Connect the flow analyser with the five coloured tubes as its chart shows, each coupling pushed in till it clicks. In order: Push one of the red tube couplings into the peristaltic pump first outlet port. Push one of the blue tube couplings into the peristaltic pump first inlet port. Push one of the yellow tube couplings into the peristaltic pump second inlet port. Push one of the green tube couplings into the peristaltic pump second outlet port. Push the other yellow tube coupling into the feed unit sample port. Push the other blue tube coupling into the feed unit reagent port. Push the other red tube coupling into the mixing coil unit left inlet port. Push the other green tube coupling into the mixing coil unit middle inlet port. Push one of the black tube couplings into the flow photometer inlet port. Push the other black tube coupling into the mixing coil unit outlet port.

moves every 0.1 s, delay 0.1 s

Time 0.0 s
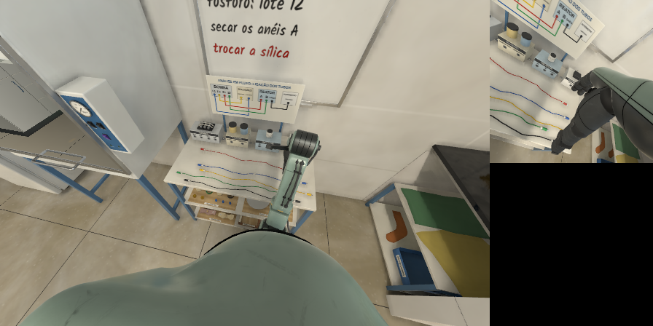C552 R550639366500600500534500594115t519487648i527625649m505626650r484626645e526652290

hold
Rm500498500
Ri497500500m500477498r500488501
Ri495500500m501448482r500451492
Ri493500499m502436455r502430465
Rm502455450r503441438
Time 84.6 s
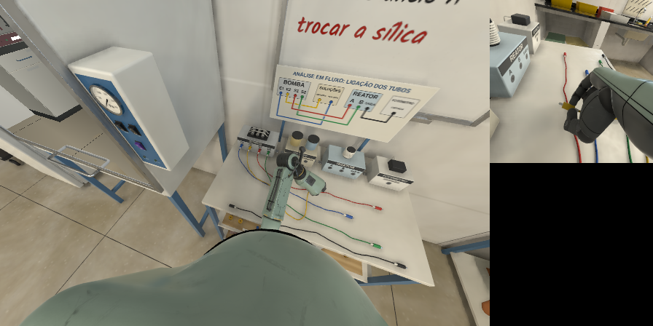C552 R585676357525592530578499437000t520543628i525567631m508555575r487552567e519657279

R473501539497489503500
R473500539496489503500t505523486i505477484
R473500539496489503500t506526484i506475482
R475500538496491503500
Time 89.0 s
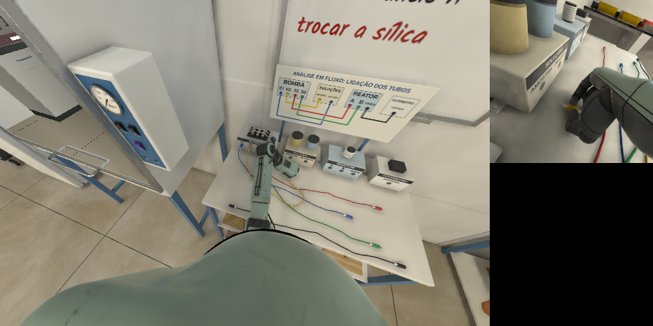C552 R562686384510596528594501466000t517543627i525567631m508554575r486552567e514652292

Rt505512495i503488493r500501499
Rm500500501r500500501
Rt504511494i502489493
Rt502505497i499494496m500500501r500499500
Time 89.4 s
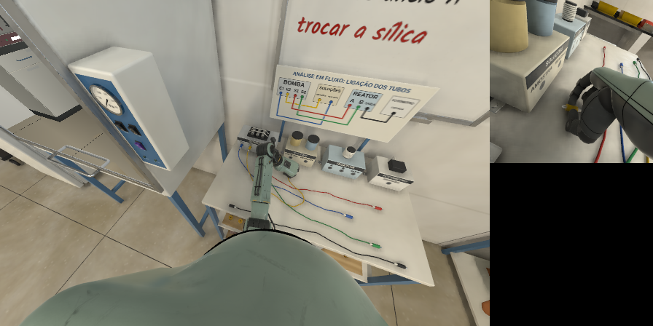C552 R562686384510596528594501466000t518543628i528566631m508554575r486552567e514652292

Rt499500500i498500500m500500499r500500499
Rt500499500i499501500
Ri499501500
Rt501499500i500501500
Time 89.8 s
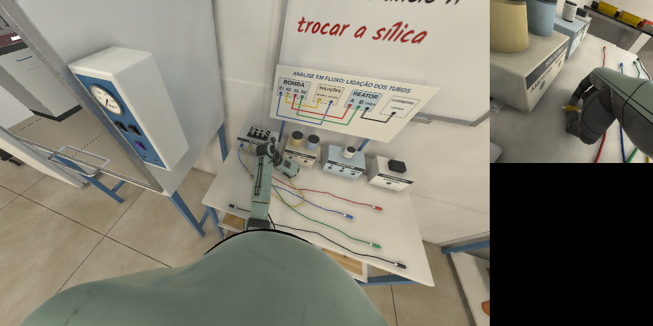C552 R562686384510596528594501466001t516541628i525568631m508554574r486552566e514652292

Rt501499500i500502500
Rt501495500i499506500m500500502r500499501
Rt503491501i498512499m500499507r500498506
Rt503491501r500499508
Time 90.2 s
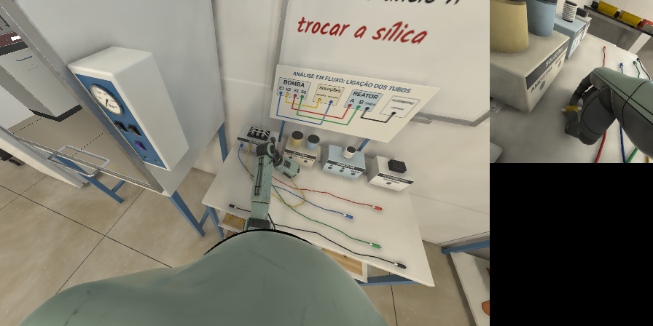C552 R562686384510596528594501466007t518537628i524572631m508554575r486551567e514652292

Rt503495501i499506500m500500507r500500508
Rt503500500i500501500m500500507r501499506
Rm500500507r501498505
Rm500499505r501498504
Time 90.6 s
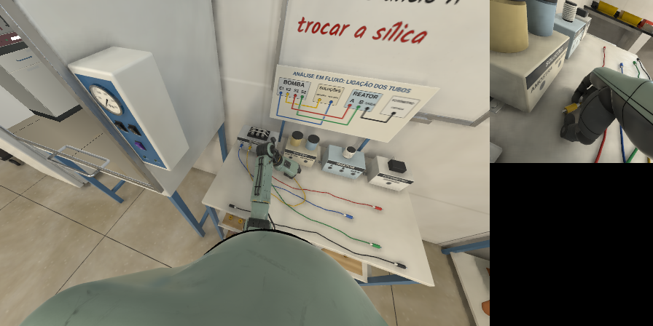C552 R562686384510596528594501466016t522532629i523580630m508553585r486550576e514652292

hold
Rr500500501
Rm500500501
hold
R499499499500495500500t500501500i500499500
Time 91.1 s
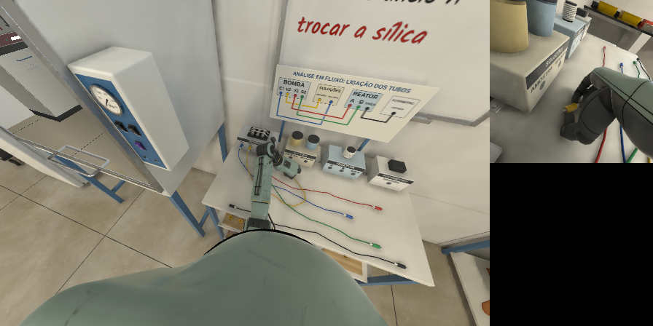C552 R562686384510596528594501466015t522532629i523580630m508552589r487548580e514652292

R498496498500488499500t500504499i500496499m500500498r500500499
R498495497500484499500t500501500i500499500m499500500r499500500
R498495497500483500500t500503499i500497499m500500499r500500499
R498495498500482500500t500499501i500501501m500500501r500500501
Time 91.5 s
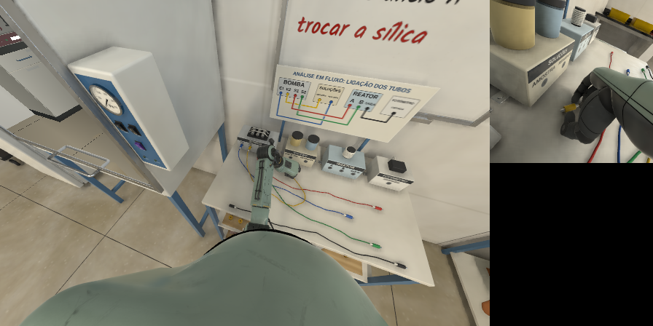C552 R561685384506596529598500480012t522535628i523578630m508552589r487548579e513654287

R499496499500482500500
R499496498500483500500
R498495498501483500500
R498495497501483500500
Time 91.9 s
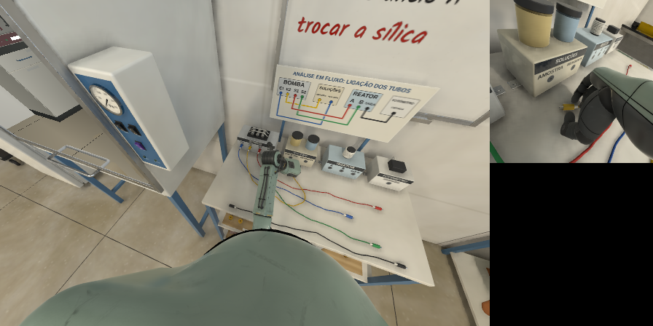C552 R560683383498596529600500508013t522534629i523579631m508552589r487548580e514657280

R497495497500483500500
R498496498500488500500
hold
hold
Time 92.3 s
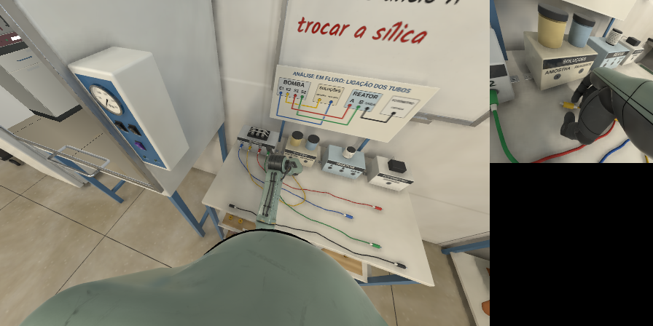C552 R558681382491596528595500531013t522534629i523579631m508552589r487548580e515659275

hold
hold
R508504503500498500500
R514508506500497500500
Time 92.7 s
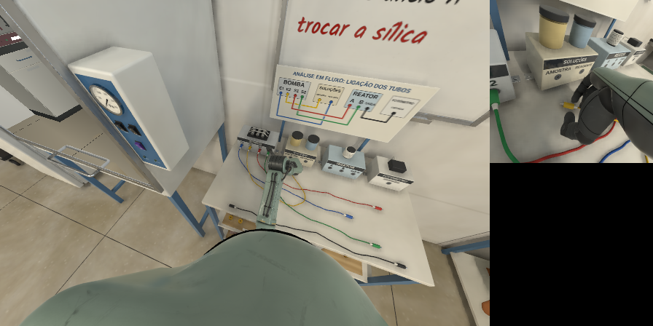C552 R559681382491596528595500532013t522534629i523579631m508552589r487548580e515659275

R511512505
R505514502t500502500i500498500
R502511500t500506500i501495500
R500508500i501495500
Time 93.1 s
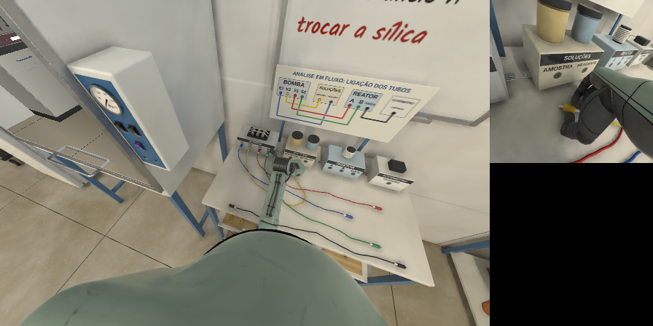C552 R563687384490596527594500534011t522535629i523578631m508552589r487548580e516659276

Ri501495500
Rt500501500i500495500
Ri500495500
Rt499501500i500495500
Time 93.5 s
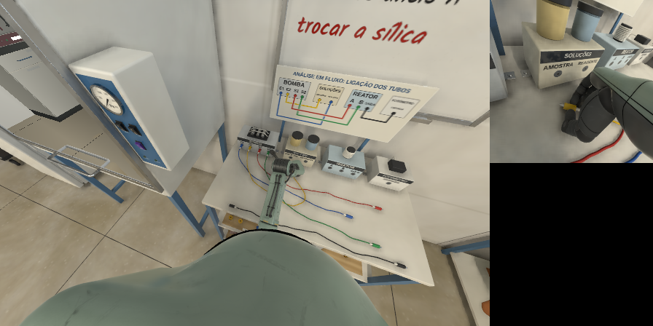C552 R563687384490596528594500534003t523539628i524571631m508552589r487548580e516659275

Rt500503500i500499499
Rt500501500i500498499r500500499
R500503500t500504498i501495497m500500497r500500497
Rt500506497i501492496m500500496r500500496
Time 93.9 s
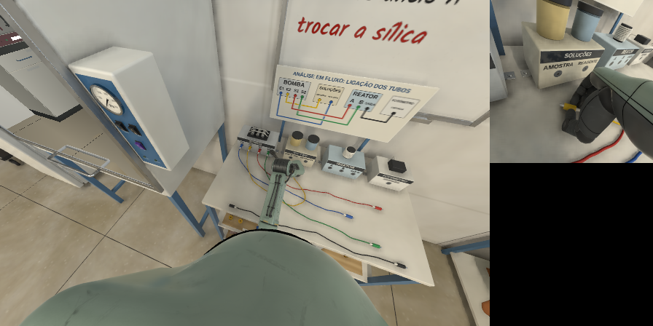C552 R563687384490596528594500534002t523540628i524569631m508552589r487548579e516659275

R500501500t501510496i502490495r500500496
R500494499500503500500t502518491i504483490m500500496r500500497
R500487499500507500500t502521488i504480487m500500496r500500497
R499486500500511500500t502517491i504484490m500500496r500500497
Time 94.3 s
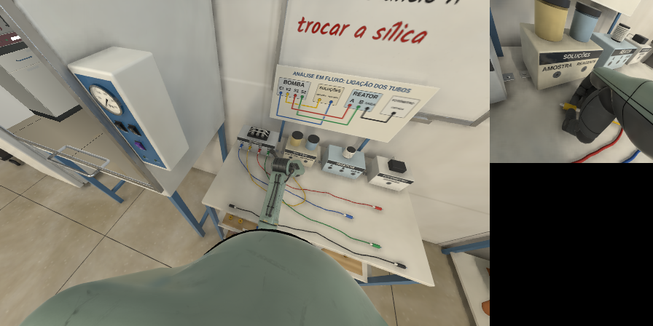C552 R563686384491596528595500531000t523541628i525567630m508553584r487549575e516659275

R498488500499514500500t502515493i503486493m500500496r500501497
R499490501498516500500t502516492i503485492m500500496r500501497
R500491502499516500500t502519490i504483490m500500496r500501497
R499492504499516500500t502522488i504480487r500501497
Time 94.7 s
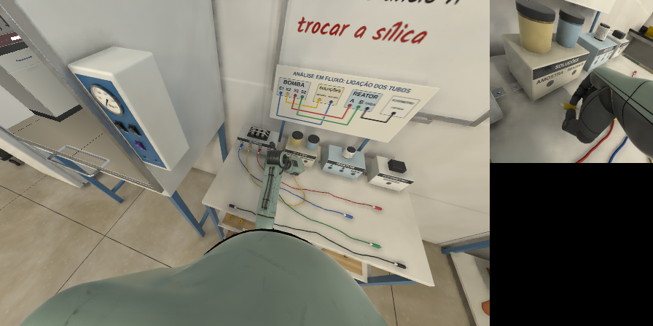C552 R563680384497596529600500509000t523541628i525567630m508553579r487550571e516657281

R499493505498516500500t503524486i505478485m500501498
R499495507498516500500t504527484i506476483r500501498
R500498508499516500500i505476483m500501499r500502499
R501499509499515500500
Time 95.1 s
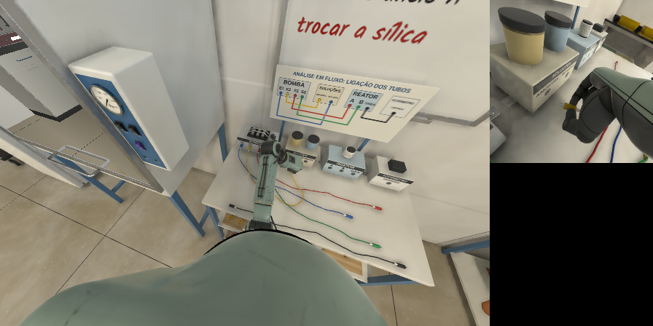C552 R563678386504596527599500484000t523542628i525567630m508554576r487551568e515653290

R501499510499515500500
R502500511499514500500
R503501512499512500500
R502501507
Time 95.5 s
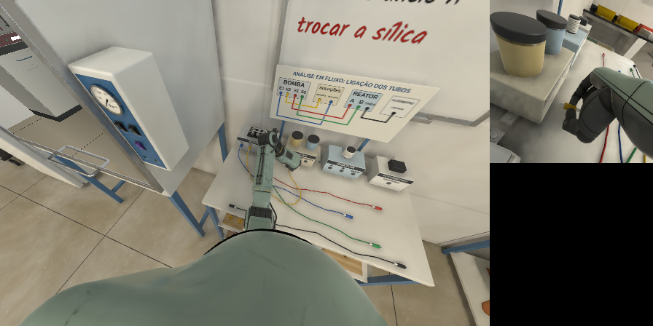C552 R564678391510596524593500462000t523542628i525567630m508554576r487552567e515647301

hold
R500500499500500501500t503525485i505477485
Rt503521488i504480488m500501498r500500499
Rt502517491i503484491m500501497r499501497
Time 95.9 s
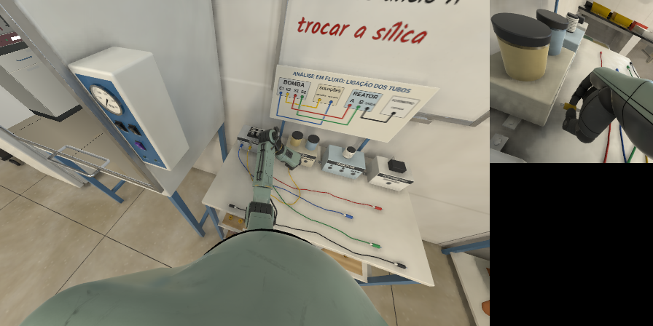C552 R564678392510597523591500459000t523542628i525567630m508554576r487552567e516644305

Rt502513493i503488493
Rt501512494i502488494m501500500r500500499
R500499501500501499500t502512493m500500501r500500501
R500499502498504497500
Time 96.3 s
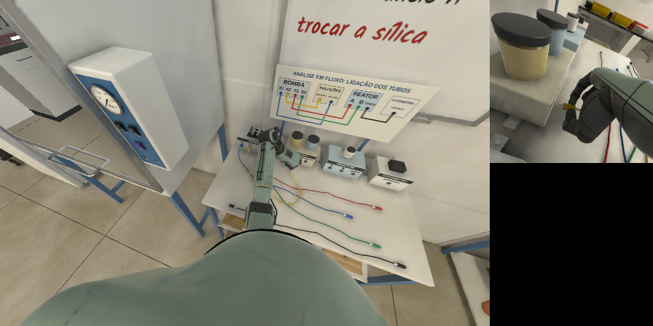C552 R564678392511597523591500459000t522541629i526567631m509555574r486552565e516644305

R500500503496506495500
R500500504496507494500i502489494m500499501r500499501
R500500504497506495500
R501499504
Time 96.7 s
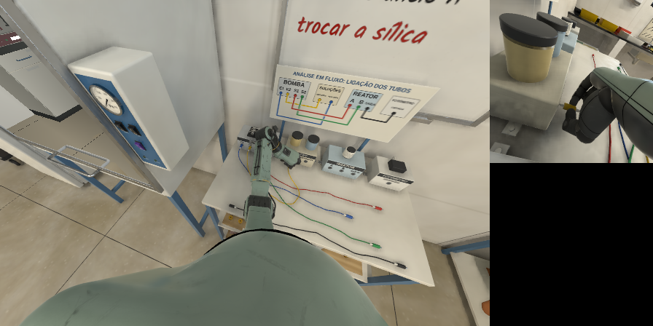C552 R565678393520597517587491451000t523541628i525567631m508554575r486552567e515641309

R502499504
R502500505
R502500506
R503499507t502515492i503486492m500500501
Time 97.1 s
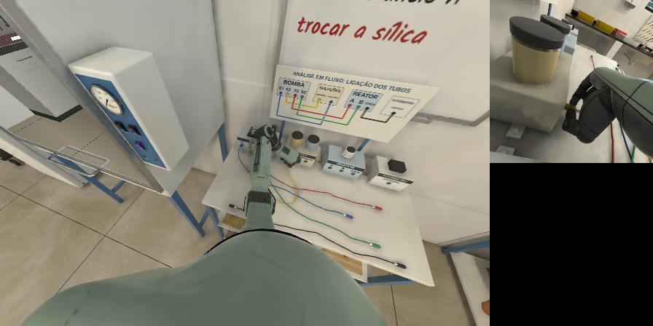C552 R565678395521596516586490450000t523541628i525567631m508554575r486552567e515638313

R503499508t503518491i504484490
R503499509503500499500t504521489i504481488
R504500510506499497500t505523487i505479486
R504500510508498495500t507525485i506476484
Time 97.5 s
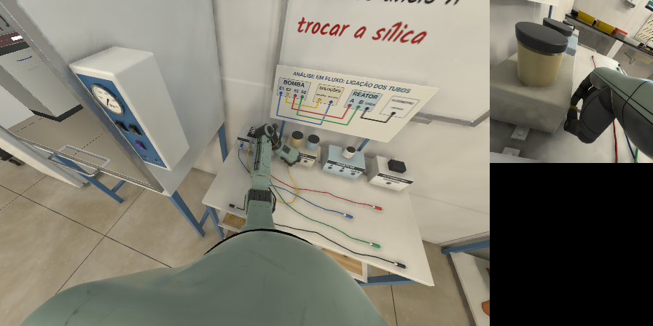C552 R566678397522596518586490449000t519542628i525567631m508554576r486552567e515637314

R503500510509499495500t508526484i506475482
Rt507525484i506475481
hold
hold
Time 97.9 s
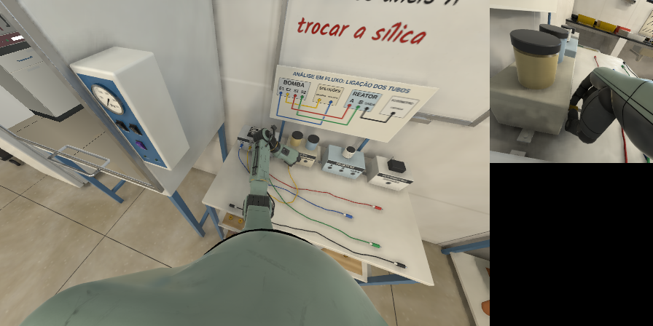C552 R567678399527592527586490450000t518543627i524568631m508554576r486552567e514640311

hold
R501499505t505516492i504483490
R500500502t501503499i501497499
R500500501t500499500i500501500
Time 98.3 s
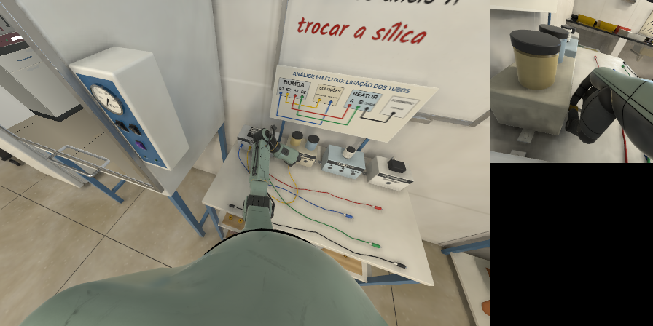C552 R567678398527592528586490450000t518543628i524568631m508554576r486552567e514640310

R499500500
R499501500t500499500
Rt500498500i500500499
R500501500t500495499i499503499
Rt502492500i499508499m500499506r500498505
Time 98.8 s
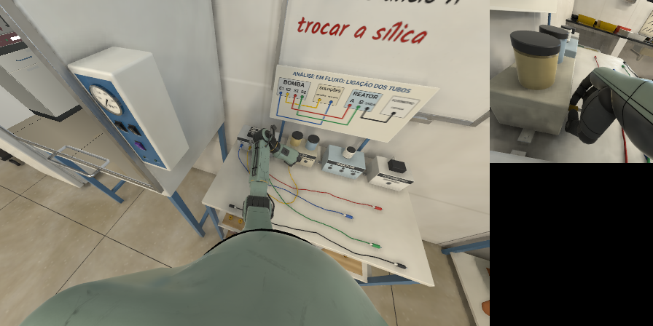C552 R567678398527592528586490450002t518541628i524570631m508554576r486552567e514641309

Rt503495501i499509499m500498509r501497508
Rt503499502i499505500m500498509r501497508
Rt502501501i500500501m500500507r500499507
Ri500498500
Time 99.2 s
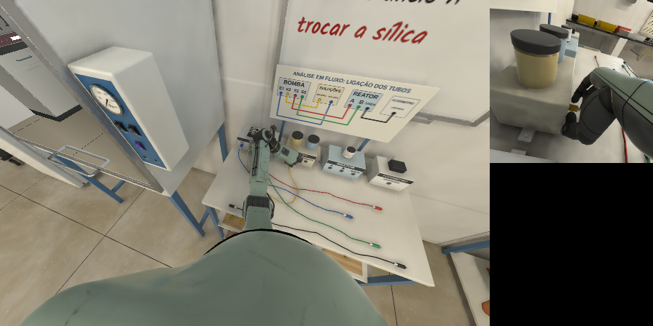C552 R567678398527592528586490450011t520535628i523579630m508552584r487548574e514641309

R500498499t501500500m500501503r500500503
R499491494
R498484487501500499500t501498500i500502500r500500501
R504480476505504498500t500494500i499506500
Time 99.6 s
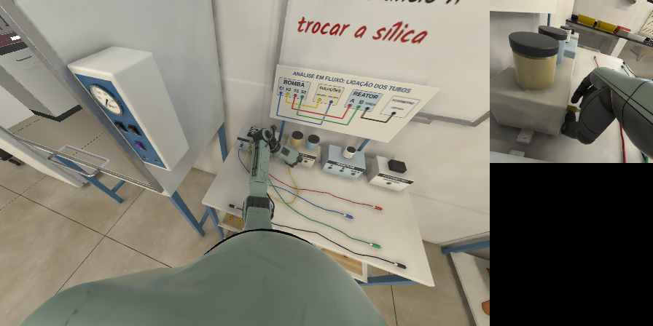C552 R566677397527592528586490450010t522536629i523577630m508552589r487548579e513641308

R513480466508507498500t500493500i499507500
R523487461509509498500
R529495460509511497500
R532501461508512498500
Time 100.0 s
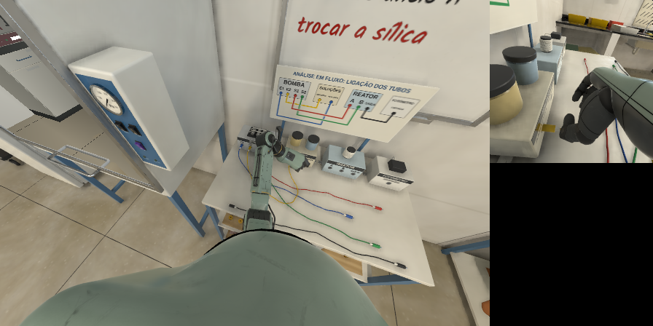C552 R572668384532588535581494442020t522529629i523584630m508553589r486548579e515649298

R532503462507512498500
R533503461506513499500
R532502462504513500500
R532502463502513501500
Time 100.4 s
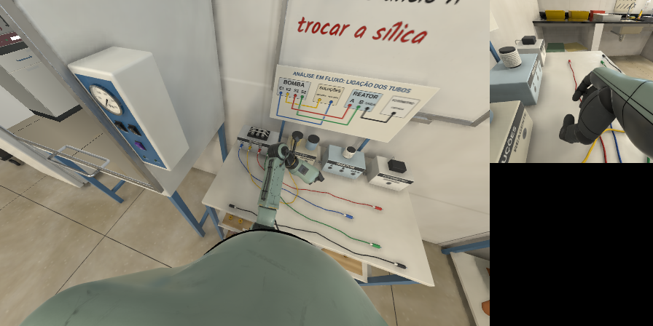C552 R587669366541583538569500427021t522529629i522584630m508553589r486548579e518654287

R532502463501513502500
R532502463499513503500
R532502462497513504500
R532504463496512505500
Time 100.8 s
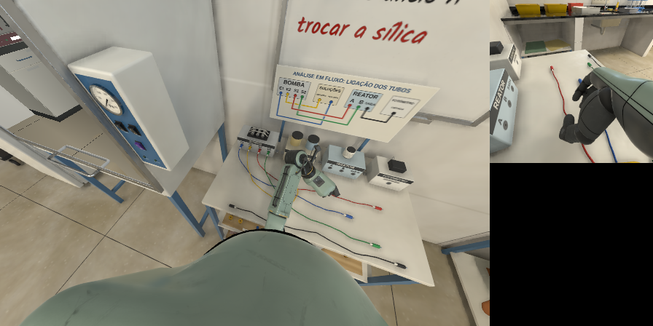C552 R601670349545584532553504415021t522529629i522584630m508553589r486548579e524655282

R532507464496511506500
R530513465495511506500
R526518468495510506500
R519518475495507506500
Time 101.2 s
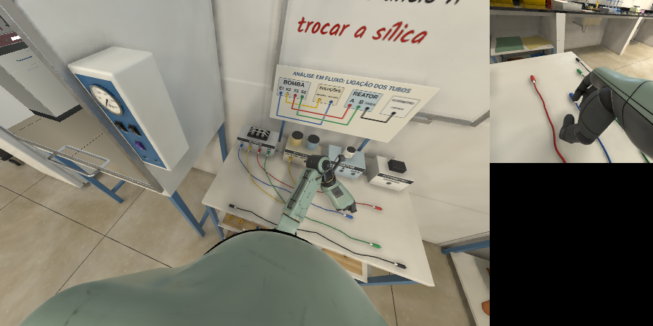C552 R615674332541589519537502407021t522529629i522584630m508553589r486548579e531654282

R512516483496505505500
R506510492
hold
hold
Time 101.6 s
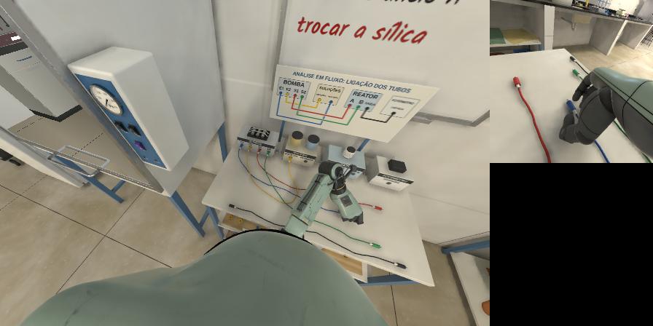C552 R621681324536593511530500405021t522529629i522584630m508553589r486548579e536653281

hold
R502503492500500501500t500501500i500498500
R504507486t500502499i500498499
R503512488t500501500i500499500
